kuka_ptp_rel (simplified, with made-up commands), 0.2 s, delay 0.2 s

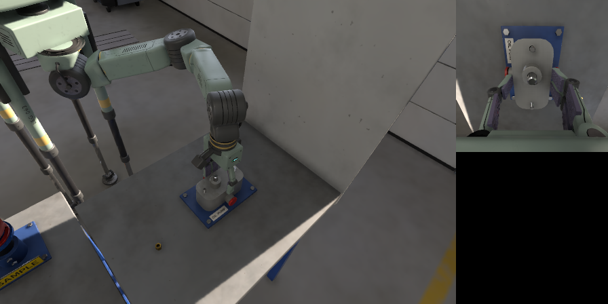R joints -43 105 84 83 75 97 63, 793 2 915, 0 0 -100, -97 25 0, 68. Torso joints 589. Base. Camera 1012 -368 1501, -32 59 -74, 83 55 7

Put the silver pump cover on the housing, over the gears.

PTP_REL {A1 -0.11, A2 -0.10, A3 -0.01, A4 0.22, A5 0.15, A6 -0.15, A7 0.40}
GRIP(77.8)
